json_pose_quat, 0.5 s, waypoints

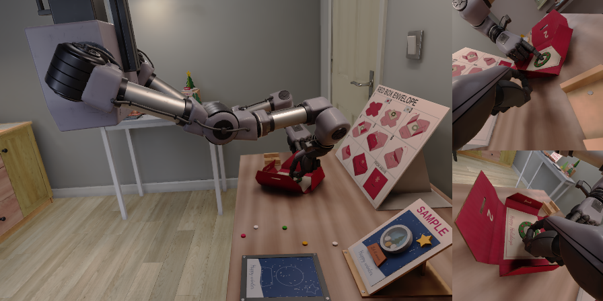R 591 -39 15, -1 -8 -100, -36 93 -7, 0, tips 33 78 95, 26 110 122, 5 40 64, -11 38 58, -27 37 54. L 629 151 16, 13 -20 -97, -8 97 -21, 0, tips 33 -78 94, 26 -110 121, 5 -40 64, -11 -37 59, -27 -36 55. Base. Camera 315 -911 456, 3 94 -33, 99 -7 -10
{"right": {"position": [0.591, -0.039, 0.015], "rotation": [0.011, 0.183, -0.982, 0.038], "gripper": 0.000, "thumb": [0.033, 0.078, 0.095], "index": [0.026, 0.110, 0.122], "middle": [0.005, 0.040, 0.064], "ring": [-0.011, 0.038, 0.058], "little": [-0.027, 0.037, 0.054]}, "left": {"position": [0.629, 0.151, 0.016], "rotation": [0.059, -0.049, 0.992, -0.101], "gripper": 0.000, "thumb": [0.033, -0.078, 0.094], "index": [0.026, -0.110, 0.121], "middle": [0.005, -0.040, 0.064], "ring": [-0.011, -0.037, 0.059], "little": [-0.027, -0.036, 0.055]}, "base": [0.000, 0.000, 0.000]}

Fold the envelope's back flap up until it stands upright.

{"right": {"position": [0.586, -0.042, 0.001], "rotation": [0.006, 0.178, -0.982, 0.062], "index": [0.025, 0.097, 0.125]}, "left": {"position": [0.614, 0.141, -0.006], "index": [0.026, -0.109, 0.122], "middle": [0.005, -0.041, 0.064], "little": [-0.027, -0.037, 0.055]}}
